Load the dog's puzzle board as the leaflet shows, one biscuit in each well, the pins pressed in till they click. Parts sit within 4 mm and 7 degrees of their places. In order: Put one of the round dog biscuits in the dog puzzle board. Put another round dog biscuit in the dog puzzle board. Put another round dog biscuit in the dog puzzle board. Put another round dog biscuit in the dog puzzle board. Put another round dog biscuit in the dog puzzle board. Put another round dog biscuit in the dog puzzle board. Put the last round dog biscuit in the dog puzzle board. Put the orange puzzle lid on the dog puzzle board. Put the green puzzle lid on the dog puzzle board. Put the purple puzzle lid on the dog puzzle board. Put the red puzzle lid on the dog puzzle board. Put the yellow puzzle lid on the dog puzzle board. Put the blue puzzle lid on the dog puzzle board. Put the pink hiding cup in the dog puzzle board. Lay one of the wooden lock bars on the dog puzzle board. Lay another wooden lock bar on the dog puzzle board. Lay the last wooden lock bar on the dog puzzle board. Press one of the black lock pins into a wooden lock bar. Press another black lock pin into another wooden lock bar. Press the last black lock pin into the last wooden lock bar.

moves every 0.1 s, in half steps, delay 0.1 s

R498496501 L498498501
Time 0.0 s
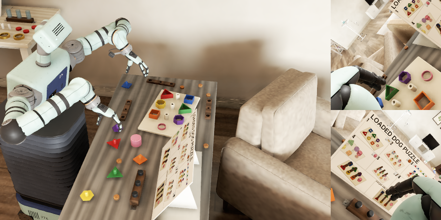C538 R441746534500600500595500470081t513490603i518589604m503590605e363716492 L463747636500600500404500530081t513510603i518411604m503410605e439721716

Lm500501500
R498498501 Li498500500m500516499
Li496500500m500537488
Li496500500m501548468
Li497500500m502537463
Lm501517472
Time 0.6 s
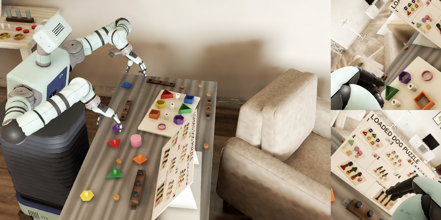C538 R441746534500600500596500470081t513490603i518589604m503590605e363716492 L463747636500600500404500530061t513510603i514411604m505462573e439721716

Lm501504487
Lm500501494
Lm500500496
Rm500499500 Lm500500497
Ri498500500m500484499
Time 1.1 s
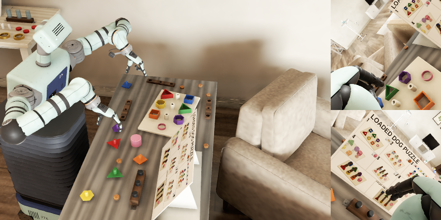C538 R441746534500600500596500470081t513490603i518589604m503589605e363716492 L463747636500600500404500530061t513511603i513411604m505463563e439721716

Ri496500500m500463488
Ri496500500m501452468
Ri497500500m502463463
Rm501483472
Rm501496487
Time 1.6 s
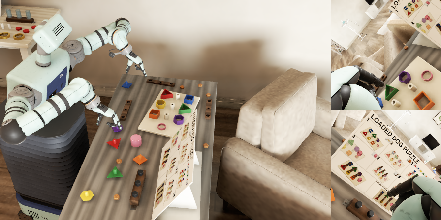C538 R441746534500600500596500470061t513490603i513589604m505537568e363716492 L463747636500600500404500530061t513511603i513411604m505463562e439721716

Rm500498494
Rm500500496
Rm500500497
R498500508506500499500
R498502520516502499500
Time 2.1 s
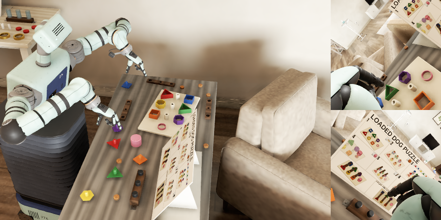C538 R441746534500600502596500470061t513489603i513589604m505537563e363717491 L463747636500600500404500530061t513511603i513411604m505463562e439721716

R497504530526504500500e502506499
R497506542538506500500e500504500
R496504554548508501500e498510497
R493498565560512503500e501516497
R492490575574518509500e499522494
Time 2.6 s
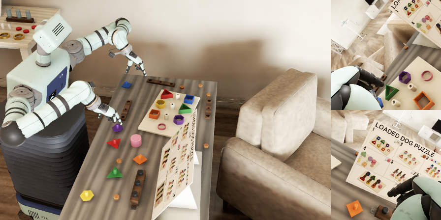C538 R441748549500592540593514466061t513489603i513589604m505537563e363719491 L463747636500600500404500530061t513511603i513411604m505463562e439721716

R493478580586522513500e497522495
R493462580597528520500e494522494
R494444574608534530500e494522494
R498426562616538539500e490524492
R509412541625542550500e490526492
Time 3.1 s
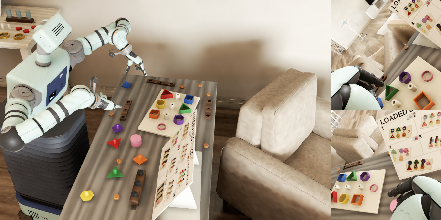C538 R440734571508523597573565479061t513489603i513589604m505537563e361724489 L463747636500600500404500530061t513511603i513411604m505463562e439721716

R522404512633544559500e491528494
R533402482639544565500e491532494
R545410451642542570500e491528494
R556428419644542574500
R562456394647542574500
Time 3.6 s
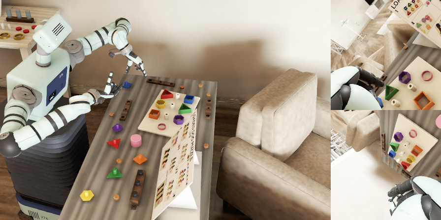C538 R455706558568436535526566571061t513489603i513589604m505537562e357729488 L463747636500600500404500530061t513511603i513411604m505463562e439721716

R559488379647542571500
R553522369644542571500
R540556370640542567500
R524582379633546564500
R507602397625548562500
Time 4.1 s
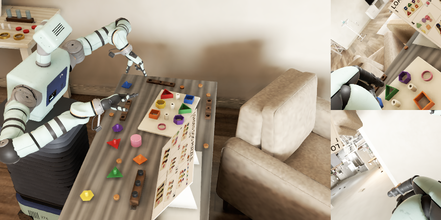C538 R467722521587509451549470582061t513489603i513589604m505537562e356737487 L463747636500600500404500530061t513511603i513411604m505463562e439721716

R489612417616550558500
R473616437605552555500e500524500
R458612455594550553500e497526499
R450602472583548550500e497520499
R446588484569546547500e500518500
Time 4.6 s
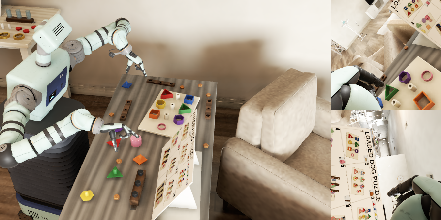C538 R458753508545581463589458517061t513489603i513589604m505537562e353742486 L463747636500600500404500530061t513511603i513411604m505463562e439721716

R445574494557540543500e497516499
R446560500547534539500e500514500
R451546504537530534500e503514501
R459534506528524527500e500512500 L498496501
R468524505521518522500e503508501
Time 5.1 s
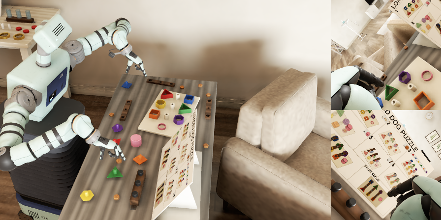C538 R443770508505600495597494475061t513489603i513589604m505537562e351745486 L463747636500600500404500530061t513511603i513411604m505463562e439721716

R477514505514512515500e503508501
R486506504507506507500e503506501
R494500501e506504501
hold
hold
hold
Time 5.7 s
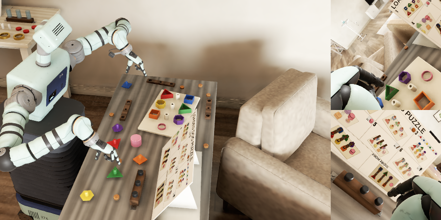C538 R440772509500600500596500471061t513489603i513589604m505537562e351746486 L463747636500600500404500530061t513511603i513411604m505463562e439721715

hold
hold
R497494502
hold
R497494502
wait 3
L510500496499502498500
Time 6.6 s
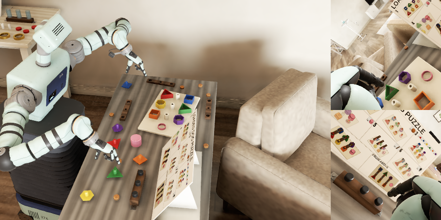C538 R440772509500600500596500471061t513489603i513589604m505537562e351745486 L463747636500600500404500530061t513511603i513411604m505463562e439721715

L538508486498506497500e519538486
R498498501 L571522482497508495500e530570472
L598546487e531598469
L609570501e522618468
L601588520500496500500e508622474
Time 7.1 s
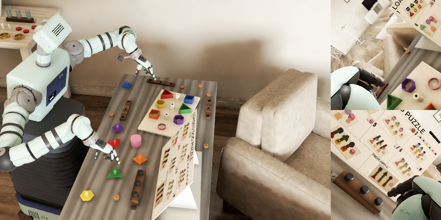C538 R440772509500600500596500471061t513489603i513589604m505537562e351745486 L484757632501600498406502534061t513511603i513411604m505463562e445741709

L579588533501494502500e494606483
L548566532503494501500e491574489
L519534516e496538493
Le500514496
L498498501
